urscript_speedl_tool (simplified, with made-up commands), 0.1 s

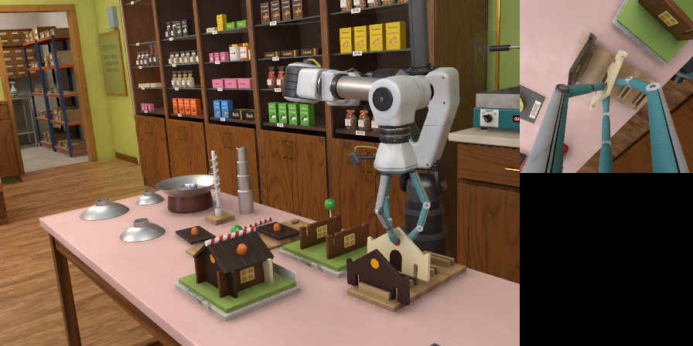R 255 392 1045, 0 100 0, 78 0 63, 19, tips 0 -8 198, 18 9 199, -17 9 200. Base. Camera 502, -2 22 98, 100 8 0

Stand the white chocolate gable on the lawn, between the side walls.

speedl(in_tool([0.177, 0.072, -0.107, 0.00, 0.00, 0.04]), a=5)
rq_move(249)
set_thumb([0.000, 0.000, 0.000])
set_index([0.000, 0.000, 0.000])
set_middle([0.000, 0.000, 0.000])
set_base([0.000, 0.000, 0.00])
